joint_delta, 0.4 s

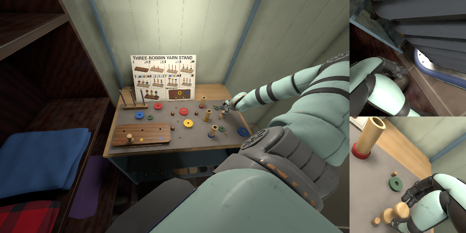R joints 16 107 -66 108 31 -35 126, 300 -602 885, 0 0 -100, 70 -71 0, 29, tips 13 18 104, 18 60 105, 4 59 105. L joints -16 14 -32 42 -36 3 38, 39 246 467, -25 13 -96, -85 44 28, 81, tips 13 10 103, 18 -89 104, 3 -90 105. Torso joints 311. Base. Head -36 48. Camera 85 -48 1435, 50 -39 -77, -58 -81 3

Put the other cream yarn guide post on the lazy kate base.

R500500500499500501500488t500506500i500494500m500492500 Lt500500500 B500500500
